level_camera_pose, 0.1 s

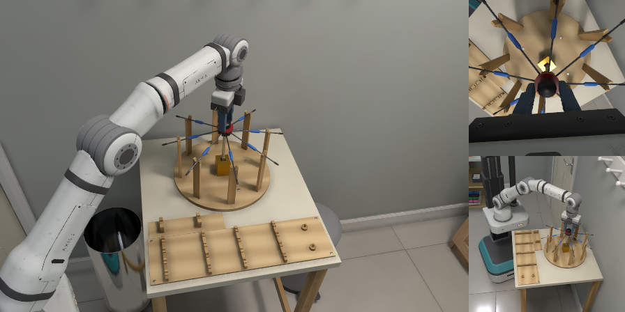R 19 678 852, 0 100 0, 35 0 94, 39. Camera 880, 4 69 73, 100 -6 0
R505669463500600500535500594039

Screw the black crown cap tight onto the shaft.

R505669463500600500488500599039
